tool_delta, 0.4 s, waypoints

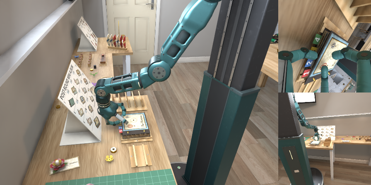R -72 672 836, 60 77 24, 78 -62 5, 39, tips 0 -28 136, 24 14 137, -24 14 137. Base. Camera 709, 1 52 86, 100 -1 0

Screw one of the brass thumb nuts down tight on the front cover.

R502503487501500499495t500502499i496498498m504498499 B500500500
